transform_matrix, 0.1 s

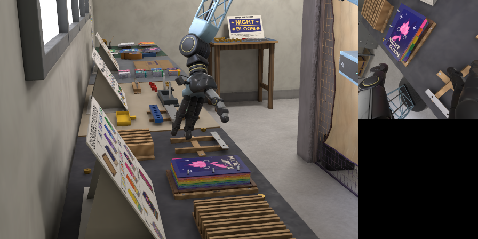R 638 140 119, -15 54 -83, 69 -54 -48, 152, tips 0 -89 176, 30 124 157, 0 86 179, -30 124 157. Camera 561 1594 526, 11 -96 -26, -99 -10 -2
matrix: 0.709 0.690 -0.145 0.638 0.639 -0.543 0.545 0.140 0.297 -0.479 -0.826 0.119; gripper: 0.152; thumb: 0.000 -0.089 0.176; index: 0.030 0.124 0.157; middle: 0.000 0.086 0.179; ring: -0.030 0.124 0.157

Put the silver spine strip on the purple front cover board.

matrix: 0.621 0.773 -0.131 0.632 0.719 -0.495 0.489 0.120 0.313 -0.398 -0.863 0.111; gripper: 0.135; thumb: 0.000 -0.079 0.175; index: 0.030 0.125 0.157; middle: 0.000 0.076 0.178; ring: -0.030 0.125 0.157
